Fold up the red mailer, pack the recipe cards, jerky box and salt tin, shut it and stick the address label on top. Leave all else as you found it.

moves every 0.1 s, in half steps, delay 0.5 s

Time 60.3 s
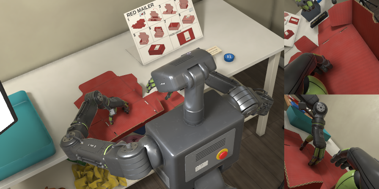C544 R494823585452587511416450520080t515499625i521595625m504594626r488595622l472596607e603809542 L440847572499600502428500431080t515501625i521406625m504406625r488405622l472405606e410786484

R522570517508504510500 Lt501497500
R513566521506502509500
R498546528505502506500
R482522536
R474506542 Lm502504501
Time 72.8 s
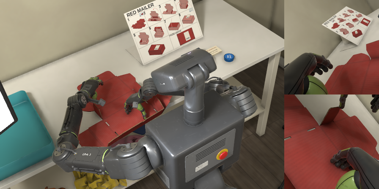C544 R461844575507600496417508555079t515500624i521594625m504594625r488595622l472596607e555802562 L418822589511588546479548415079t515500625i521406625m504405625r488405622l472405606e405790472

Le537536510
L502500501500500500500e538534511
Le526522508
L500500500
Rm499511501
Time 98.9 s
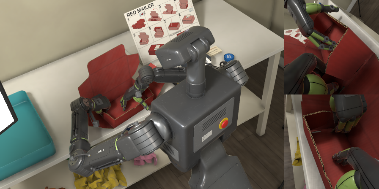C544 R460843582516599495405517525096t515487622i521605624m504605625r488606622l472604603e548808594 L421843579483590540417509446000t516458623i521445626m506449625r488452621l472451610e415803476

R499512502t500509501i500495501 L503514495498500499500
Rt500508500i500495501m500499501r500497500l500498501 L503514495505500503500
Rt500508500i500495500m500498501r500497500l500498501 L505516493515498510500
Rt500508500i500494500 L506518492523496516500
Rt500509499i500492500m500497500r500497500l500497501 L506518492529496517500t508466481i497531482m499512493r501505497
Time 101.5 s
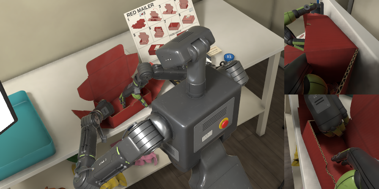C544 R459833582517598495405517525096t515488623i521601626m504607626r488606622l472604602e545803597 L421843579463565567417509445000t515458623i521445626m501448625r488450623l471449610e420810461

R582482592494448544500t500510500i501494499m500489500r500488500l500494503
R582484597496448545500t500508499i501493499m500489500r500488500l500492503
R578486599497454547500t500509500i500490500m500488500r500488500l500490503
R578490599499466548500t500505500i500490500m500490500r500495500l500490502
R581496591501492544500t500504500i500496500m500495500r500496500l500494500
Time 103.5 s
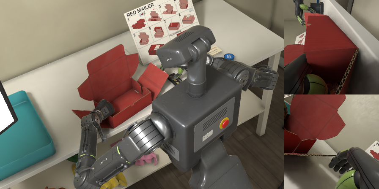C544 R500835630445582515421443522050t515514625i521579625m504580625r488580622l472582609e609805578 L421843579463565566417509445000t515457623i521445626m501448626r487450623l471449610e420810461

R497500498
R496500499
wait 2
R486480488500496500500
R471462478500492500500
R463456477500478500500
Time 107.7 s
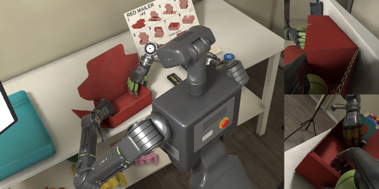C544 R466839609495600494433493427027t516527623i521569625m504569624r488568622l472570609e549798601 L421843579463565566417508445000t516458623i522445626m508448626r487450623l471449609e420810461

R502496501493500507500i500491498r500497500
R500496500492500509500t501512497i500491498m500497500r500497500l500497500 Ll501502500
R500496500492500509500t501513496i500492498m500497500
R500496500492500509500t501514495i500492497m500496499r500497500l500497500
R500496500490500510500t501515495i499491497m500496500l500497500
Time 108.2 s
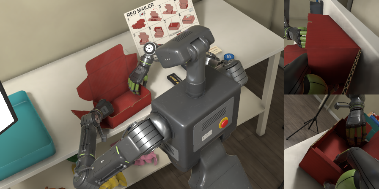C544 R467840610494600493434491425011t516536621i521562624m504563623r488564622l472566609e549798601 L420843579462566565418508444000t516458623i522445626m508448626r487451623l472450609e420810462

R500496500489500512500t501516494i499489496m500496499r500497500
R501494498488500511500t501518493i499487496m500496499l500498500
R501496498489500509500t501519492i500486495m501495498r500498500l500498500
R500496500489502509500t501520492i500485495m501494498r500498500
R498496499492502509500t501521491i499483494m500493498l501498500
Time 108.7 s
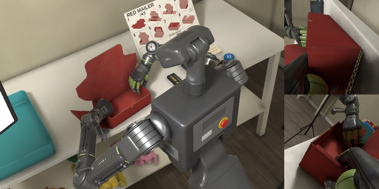C544 R467839610487598485436480426004t516539622i521559624m504558623r488560622l472561609e550799601 L420842579462565565418508444000t517458623i522445626m508448626r487452623l472450610e420810461

Rt501522490i499483493m500493497r500498500 Lr501506497l500502499
R499496497t501524489i499483492m500493496
Rt501525488i499482492m501492496
hold
R499498497501502503500t501527487r500495498
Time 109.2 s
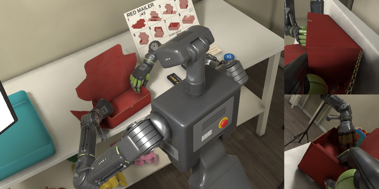C544 R467839611480595476438468428003t516539622i521559625m504557624r488557622l472558609e550801600 L420842579462565565418508444000t517458623i522445626m508448626r487452622l472451610e420810461

R499498497512506511500i500481491m500491495
R499500497525512520500t502528486
R501502496534514525500t502529485i499480491m500490495r501497498
R498502496535514526500t501530484l500497499e566522485
R498502496535516526500t500532483r501495498 L507500500502502501500
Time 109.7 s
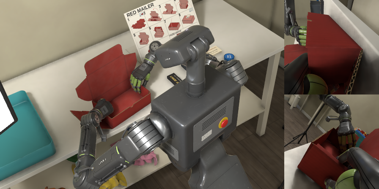C544 R467839610479595476438468428003t516539622i520559625m505557624r488555622l473558609e550801599 L420842579462565565418508444000t517458623i522445626m508448626r487452622l471451609e420810461

R499506497535516526500t498534482m501491495r500494497l501497499 L507500500504502501500
R498508499535514526500 L507500500506502502500
R496510499535514526500t497534481m501490494r501493497l504497499 L506502499506500502500
R496512499535516526500 L507504500506500502500
R496514499534514525500r501491496l504495498 L507504500506502502500
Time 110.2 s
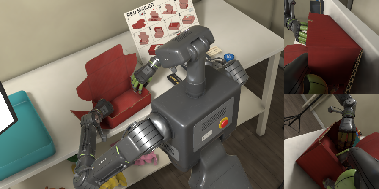C544 R466839611460591506435476427003t520538623i529556624m504556624r488556622l472558609e566806597 L420843579461565565418508444000t517458624i522445626m508448626r487452622l471451609e420810461

R497512501523512520500
R499512502507508512500i491484492r501491496l503496498 Lt503460475r502505497
hold
Rt501535482l502497499
Rl502498499
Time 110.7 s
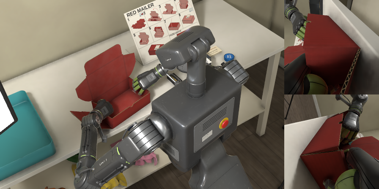C544 R465840611445574538431484429003t517537623i529554623m505556624r487557623l474560610e577812590 L420843579460563566418508443000t517458624i522445626m508448626r487452622l471451609e421811461

hold
R498510503
R498514503501502506500i492484492m500489493r502489495l501499499
R496516502
R496518499499500504500t505537479i492488494m500492496r501492497l498500500
R496522499t504529486i492489495m501494497r500494497l499501500
R496524499499502504500t501510497i499497499m501498499r500498499l500499500 Lt502460475m496511493r501505498
R496528499t501498500i505499500m500501500r501500500l501500500
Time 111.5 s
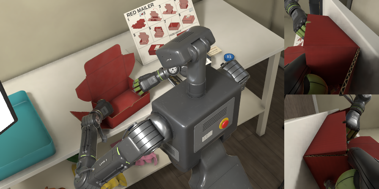C544 R465840611443571541429483431003t516537623i528553623m505556624r487558623l475561609e579813588 L419843579460564566418507443000t517458624i522445626m508448626r487452622l471451609e421811461

R496530499t501497500i504502500m500502500r501502500l501502500
R499532502502502501500 Lm502512493l502502499
Ri502502500l501500500
R502530501t502501500i499502501m500501500r500504499l499498500
Ri498503501m500502500l499499500
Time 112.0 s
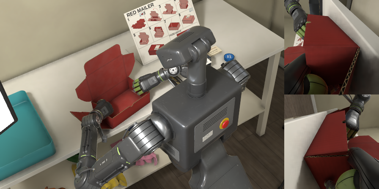C544 R464841611442570542429481432005t514536623i526554623m504557624r487559623l474563609e579814587 L420843579459564566418507443000t517458623i522445626m504449625r487452623l471451609e421811461

R503530502t502501501i498502501
Lt501461476m504513493r501504498l501501500
Rt501498501i496500501m500498501r500494500l498497500
R501526503i494498501r500494500
R501522503m500497501r500494500l499496500 Lt501460475m504513491l500502499
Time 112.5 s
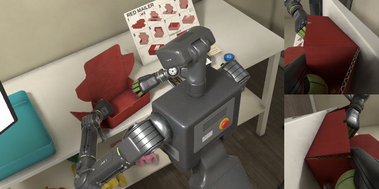C544 R464842611442571541428480433011t514531623i528557624m504559624r488563622l475563609e578814587 L420843578460564566418507443000t517458624i521445626m501449625r487452623l471451609e421811461

R502518501i498496500m500496500r500494500l500501500
R502514501i499495500m500496500r500494500
R501512503m500495500r500499499
R500508500i500495500m500496500
Rt500503500i500499500m499500500r500497499
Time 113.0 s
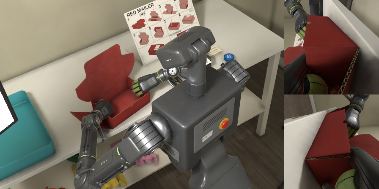C544 R464842611443571540428480433013t515530624i522558625m504559625r488559622l473561609e578814587 L420843579460564566418507443000t516458624i521445626m501450625r487452623l471451610e421811461

R502508501503502502500t501519495i499492497m500497498r500497499
Rt503534486i499485492m501493496r501496498l500499500 Lt500460475i498527486m502513492l499501500
Rt505543477i498479488m501489494r501493497l500498500
Lt500469484i498521491m501510495r500503499
Rt505542478i494479489m500488494l500498500 Lt499489496i500507498m498505498r500501500l500501500
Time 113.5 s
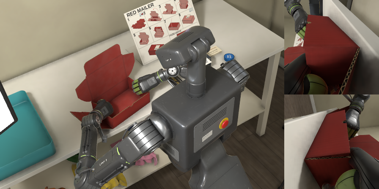C544 R463841611442571541429480433009t516529625i521552626m504554625r487557622l473563609e578814587 L420843579460564566418508443000t516458624i521445626m503449625r488452623l470451609e421811461

L509504501t500501500i500499500m498500500r500499500l500499500
R500508500i497478488l500498499 Lt499503500i499497500m499497500r500496500l501499499
Rt506542477 Lt499504499i500496499m499495499r500495500l499495499
Lt499517500i500485499m499482499r500476501l499479500
Lt498521500i500483499m500486500r500482499l501478501
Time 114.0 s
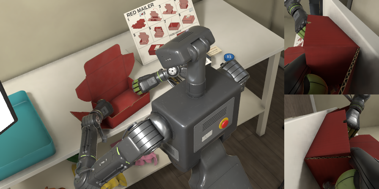C544 R464842611443571541428481433003t515533624i522550625m504553625r487556622l473561609e578814587 L420842579459563566418508443000t517458624i522445626m505449625r487452623l470450610e421811461

Lt499515501i500490500m501487501r501488499l502486500
Lt499504500r501495498l501493499
Lt500498500r500497499l501497499
L501504498500500500500i500501500m500499500
Rt507542477m503487493r501492497 L498498499485500490500l501499500
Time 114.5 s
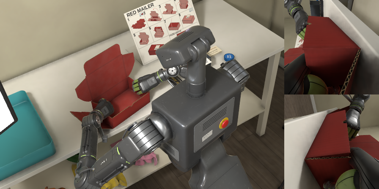C544 R464842611443571540429481433003t515533624i521550625m502553625r487556622l472560609e578814587 L420842579461563567418509444020t516471624i521434625m503437625r487436624l469437610e421811461

L497492501467500477500
L493482503455498467500
L493474503452498465500t500506500i500494500m500494500r500494500l500494500
L496446499469500479500t500507500i500493500m500492500r500492500
L497416493488500489500l500494500
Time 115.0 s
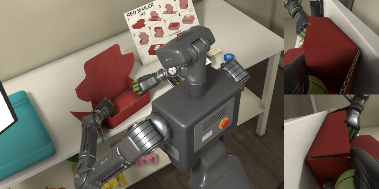C544 R464842611443571540429481433003t515533624i521550625m502553625r487556622l472560609e578814587 L420843579462564566418509444036t515479624i521428625m504429626r487428621l472426609e420810462

Rl499500500 L488406468495490479500t500503500
L477414438494480462500
L468434413493474449500
L459450400493470442500
L446468398500466447500
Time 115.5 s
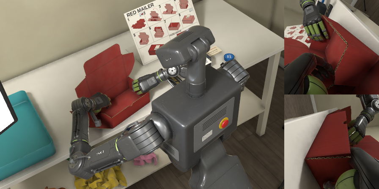C544 R464842611443571540429481433003t515533624i521550625m502553625r487555622l472560608e578814587 L420835579480590540420509441046t515484624i521422626m504422626r487422621l472420609e413801474

L436486403508464457500e512486383
L427504412517464471500e522486386
L421520420521466483500e533496402
L430540436518472491500
L447556454514478493500
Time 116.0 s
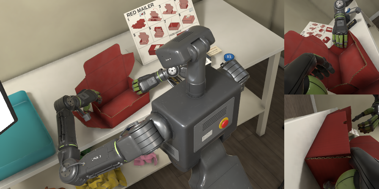C544 R464842611443571541428481433003t515533624i521550625m502553625r487555622l472560609e578814587 L413816558510593535444534424050t515485624i521421625m504421626r487420621l472418609e410796452

L472570476
L495572497
L516556516499498502500
L526538522
L520518516
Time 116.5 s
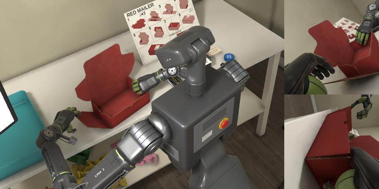C544 R464842611443571541429481433003t515533624i521550625m502553625r487555622l472560609e578814587 L395820538515583553476555420050t515485624i521421625m504421626r487420621l472418609e419797431

hold
Rm503487493r502492496l501499500
hold
hold
Rm504486492
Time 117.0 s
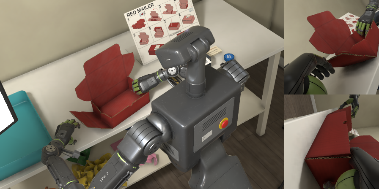C544 R463842611443571541429481433003t515533624i521550625m502553625r487555622l472560609e578814587 L396835539514582555480557421050t515485624i521421625m504421626r487420621l472418609e423805433

L501500503
hold
Rt506542477m501489494
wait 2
Rm499490495 L511482520500504500500
L523464540500510500500e478490526
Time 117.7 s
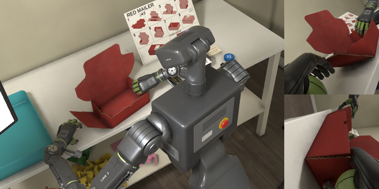C544 R463842611443571541429481433003t515533624i521550625m505552625r488555622l472560609e578814587 L397835540514582555480557420050t515485624i521421625m504421626r487420621l472418609e423805434

L533452551500520500500
L537452549500528500500
Ri498479489m500489494 L540458551500538500500
L541464554500542500500
L543472558500544500500
L549478560500544500500
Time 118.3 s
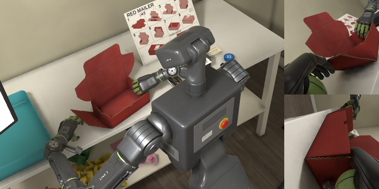C544 R463842611443571541428481433003t515533624i521550625m505553625r488555622l472560609e578814587 L400831545517582554476557422050t515485624i521421625m504421626r487420621l472418609e419803439

Rt507542477m501488493 L552492559500538500500
L551506557500530500500
L548528547499518502500m500499499
Rm503487493 L542548538498506503500
L529562522492500512500i500497500m500499500e510508517
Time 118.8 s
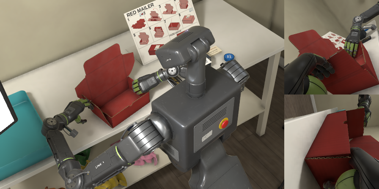C544 R463842611443571541428481433003t515533624i521550625m504553625r488555622l472560609e578814587 L411821560536582545449557436049t515485624i521421625m504421626r487420621l472418609e414803464

L517564511485498519500t500499500i500499500r500503500l500503500
Rm504486492 L508544503483500522500t501491499i500505499m500502500
L506520502484502520500t501492499r500506500l500506500
L504506501485504519500i500505500
Rm501489494 L506506499486504517500t500495500m500501500r500504500l500504500
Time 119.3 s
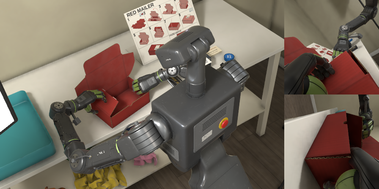C544 R463842611443571541428481433003t515533624i521550625m501552625r488555621l472560609e578814587 L423828573542583536437555446049t515486624i521423625m504420625r487420621l472418609e417804479

L506510499488504518500t500495500i500504500m500501500
L504514498488502518500m500501500r500502500
L504514498486500517500t500495499i500504500m500502500r500502500l500502500
L501514498487500515500m500502500r500502500
L501510498493500510500t500496500i500504500m500502500l500502500
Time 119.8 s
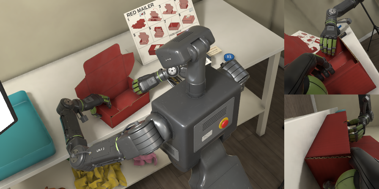C544 R463842611443571541428481433003t515533624i521550625m505552625r488555621l472560609e578814587 L424836573527594522428534440043t515481624i521425625m504422625r487426622l472424609e415801482

L501504498498500503500m500502500r500502500l500502500
Lt500495500i500504500m500502500
Lt500493499i500505500m500503500r500502500l500502500
Lt500491498i500506499m500503500r500502500l500502500
L501504498499502502500t500490498i500507499m500503500r500502500l500502500
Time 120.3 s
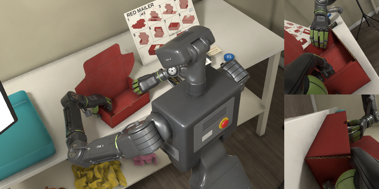C544 R463842611443571541428481433003t515533624i521550625m506553625r488555621l473560609e578814587 L424839573513599510423516438036t515477623i521428625m504424625r487429621l473427609e414799484

L498506499495504507500t501489498i500507499m500503500r500502500l500502500
L498508499493506510500t501489498i500507499l500502500
L498510499492506509500t500488497i500508498m500503499r500502500l500502500
L498508499493506507500t500488497i499508498m500503499r500502500l500502500
Rm499490495l501499500 L498506499498504503500t500488497i499508498m500503499r500502500l500502500
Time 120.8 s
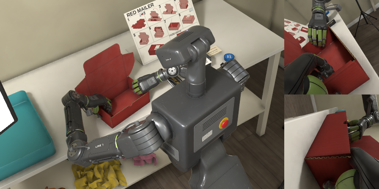C544 R463842611443571541428481433003t515533624i521550625m506552625r488555621l473560609e578814587 L423840572512599510423515438031t515475624i521430625m504428625r487432621l473430609e414799484

L495504497501500498500t500488497i499509498
L493502495503500495500t500487497i500510498m500502500r500501500l500502500
Rt507542477m501489494 L493502495503500495500t500486496i500513497m500503500r500501500
L492502497505502493500t500486496i500515496m500505499r500503500l500502500
L494500498507502490500t500485495i499517495m500506498r500504499
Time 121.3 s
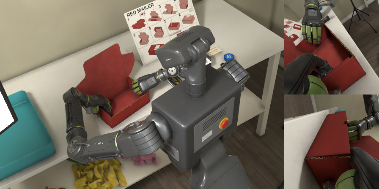C544 R463842611443571541428481433003t515533624i521550625m506553625r488555621l473560609e578814587 L422841572505600503419506442021t516469623i521434624m504433624r487435621l473433609e414796487

L494500498507502490500t500484494i499517495r500504499l500502500
L494498498507502490500t500482494i499517495m500506499r501504499
L496498499510500490500i499518494m501506498
L496496499511500488500t500481493i499519494m501507498r501504499
L495496497509500487500t500479492i499520493r500505498l500501500
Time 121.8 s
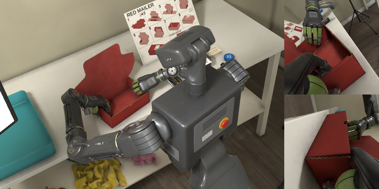C544 R463842611443571541428481433003t516533624i521550625m507553625r488555621l473560609e578814587 L421841572510599506419512443018t516467623i521433625m504434624r487436622l473436609e414797486

L497496498508500488500t500478492m500508497
L497496498508498488500
L498496499507500490500t501478492i500520493m500507497
L501496498505500493500t502477491i500520493m500508497r500504499l500501500
Lt502477490i499520492l500502500
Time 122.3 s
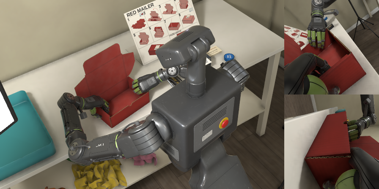C544 R463842611443571542428481433003t516533624i521550625m507552625r488555621l473560609e578814587 L421840572519597513420524445016t516466623i521434626m504435625r488437622l473437609e415799486

Lt502477490i499518493m500505499l500503500
Lt503476489i499519492r501502500
R502510497t504525490i499488495m498494497r500496498 Lt503475488i500520492m501505498r501503499
R502512497t500502500i500499500m500499500r500499500 Lt503474487i500520491m501506497
R503516499502502504500t500498500i500502500m501502500r500502500l500502500 Lt504473486r500503499l500502499
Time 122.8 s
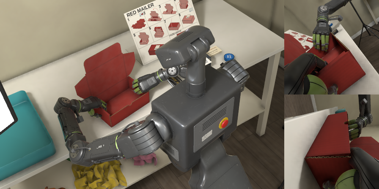C544 R463842612443571541428481433003t516533624i521550625m507552625r488555621l473559609e578814587 L420840571526595518423532445004t515460622i521441624m504441623r488441620l473438609e416800485

R504518501t500497500i500504500m502504500r500504500l500504500
R506522502503504502500t500495499i500511500m501508500r500505500l500508500 Lt500470484i493520490l500501500
R507524505t500497500i500511500m499508500r500506500l499505500 L504498501
R507526505t500501500i499507500m498505500r500504500l499501500 Lt499468483i491521489m500505497r500502499l501501500
Rt500504500m498502500
R507526505m498500500 Li493523488m500506497l500502500
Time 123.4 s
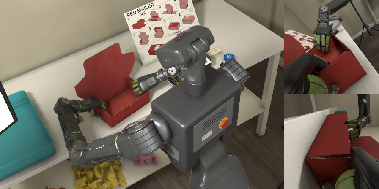C544 R463842611443571541428480434008t515530625i521552625m507554625r488557622l473560609e578814587 L420840571526595519423532445004t518461622i528442625m505442623r488443620l473441609e416800485

Lt503470484i500523489r501504499l501502499
R505528503m499500500
Rt500501500 Ll502503499
hold
Rt500502500
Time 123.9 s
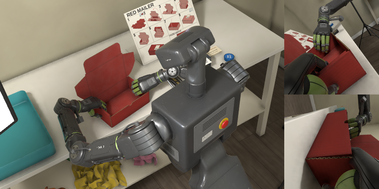C544 R463842612444571542427480435017t515530624i521562625m505562625r487563622l472565609e578814587 L420840571526595518423532445004t514460622i519441624m504441623r488442620l472440609e416800485

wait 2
R505524503t499500500i500495500m500495500r500495500l500496500 L505502503511494512500t503471485m500508497r500504498l502502499
R503520502t500499500 L506504502524490526500
R504518501i500495500m500495500r500495500l500496500 L506502499530488530500e495518429
R503514502t500501500i500495500m500495500r500495500l500496500 L504502501530486530500
R503512502t500501500i500495500m500495500r500495500l500496500 L504504501530486530500
R502510501i500494500m500495500r500495500l500495500 L503504499530486530500i499521491r501506498l502503499
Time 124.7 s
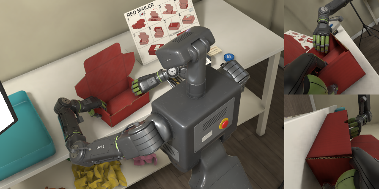C544 R464842612444572541427480435015t515531624i521561625m504561625r487562622l472564609e578814587 L420840571523595521422531445003t515460622i520442624m504442623r488443621l472441609e415801483

Rt501510498i500496499m500499499r500498499l501500500 L503506499530486530500
Rt503527490i499489494m500495496r501495498l501498500 L501508498530486530500
R504510501t505541480i499483490m501492494r501494497l501497499 L501510498532486531500
Rt506543477i499482489m501490494r501493497l500497499 L498512499529486529500i495519491m501508495r500508496l501503499
Rt506543477i499481490m501489495l500496499 L498516499519488518500
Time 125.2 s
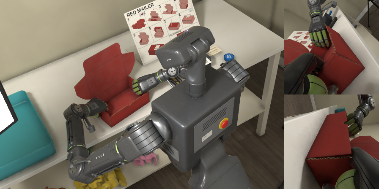C544 R463842612444571542427481435009t515529625i521553626m504553626r487555622l472558609e578814587 L420841572492589546420522443003t515461622i522443624m504442624r488441621l473438609e416806466

L496518499511490505500
L494518501506492499500t504471486i499519491r501510496
L494522501504492498500t504478490i500514494m500507496r501508497l502504499
L493526500t502492497i501505498m500502499r501503499l501502500
L493528500502496501500t501501500i501499500m500499500r500499500l500499500
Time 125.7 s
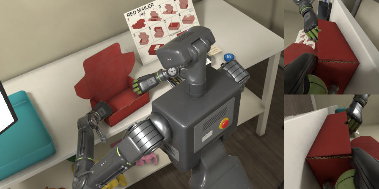C544 R463842612444571543427482435004t515532624i521550624m505552624r487554622l472558609e578814587 L421841572466571562422516439003t514461622i521444624m505441624r487440622l473437609e421810456

L492532497500496500500t501502500i500497500m500498500r500498500l500499500
L492534497500496500500t501501500
L492534497
Li500501500
R501510498i498482490r501492497l501495499 L492534497t502502501i501497501m499498501r501503499
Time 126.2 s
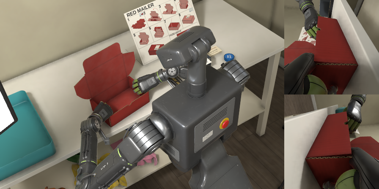C544 R463842612444571543427482435003t515532624i521550624m506552625r487554622l472557609e577814587 L421842573464569562426519436006t513462622i520443624m505440624r487438623l472434610e422812455

L492534497499500504500t503496500i501500500m499499501r501504499l500502499
Lt503489497i500504499m500502500
Lt502487496i500506498r500504499
Lt502490497l500501500
Lt501494498i500502500
